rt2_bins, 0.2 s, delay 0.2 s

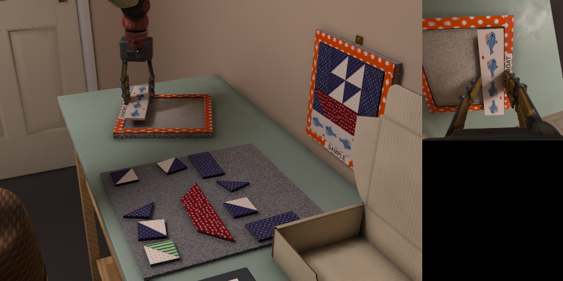R 525 474 68, -2 2 -100, -95 31 2, 56. Base. Camera 271 -937 653, 29 84 -46, 95 -32 0

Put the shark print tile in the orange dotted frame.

0 128 128 128 128 127 128 153 128 128 128
